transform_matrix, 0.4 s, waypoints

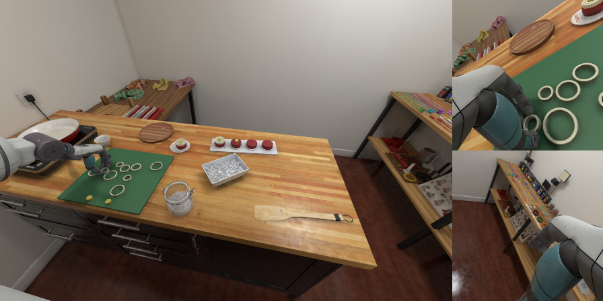R 421 -585 1307, 0 0 -100, 69 -72 0, 119, tips 21 -14 152, 30 130 154, 6 130 155. L 577 688 931, 0 0 -100, -100 -8 0, 24, tips 21 -33 153, 30 -81 155, 5 -74 154. Base. Head 12 41. Camera 148 16 1525, 74 15 -66, 20 -98 0
right matrix: 0.724 0.690 0.000 0.421 0.690 -0.724 0.001 -0.585 0.001 0.000 -1.000 1.307; gripper: 0.119; thumb: 0.021 -0.014 0.152; index: 0.030 0.130 0.154; middle: 0.006 0.130 0.155
left matrix: 0.083 -0.997 -0.001 0.577 -0.997 -0.083 -0.001 0.688 0.001 0.002 -1.000 0.931; gripper: 0.024; thumb: 0.021 -0.033 0.153; index: 0.030 -0.081 0.155; middle: 0.005 -0.074 0.154
base: 0.000 0.000 0.000
head: 0.202 0.720

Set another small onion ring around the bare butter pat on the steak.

right matrix: 0.724 0.690 0.000 0.422 0.690 -0.724 0.000 -0.585 0.000 0.000 -1.000 1.307
left matrix: 0.083 -0.997 -0.006 0.585 -0.997 -0.083 -0.002 0.675 0.002 0.006 -1.000 0.979; gripper: 0.009; thumb: 0.021 -0.037 0.153; index: 0.030 -0.077 0.154
